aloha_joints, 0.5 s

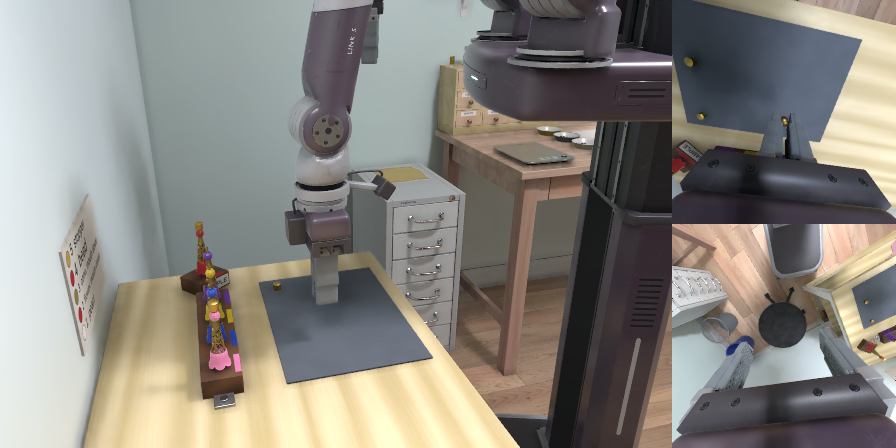R joints -11 7 5 134 0 33 11, 321 -138 331, 0 0 -100, 0 100 0, 94. L joints 24 31 62 73 0 14 -5, 365 326 69, 0 0 -100, -33 94 0, 11. Torso joints 833. Base. Camera 285 980 431, 9 -92 -37, -100 -9 -2
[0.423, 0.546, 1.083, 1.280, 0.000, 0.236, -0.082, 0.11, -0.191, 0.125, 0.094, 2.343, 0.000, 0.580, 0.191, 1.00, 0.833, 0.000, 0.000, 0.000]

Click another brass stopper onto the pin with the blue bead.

[0.419, 0.654, 0.838, 1.087, 0.000, 0.567, -0.079, 0.00, -0.191, 0.123, 0.094, 2.344, 0.000, 0.580, 0.191, 1.00, 0.833, 0.000, 0.000, 0.000]
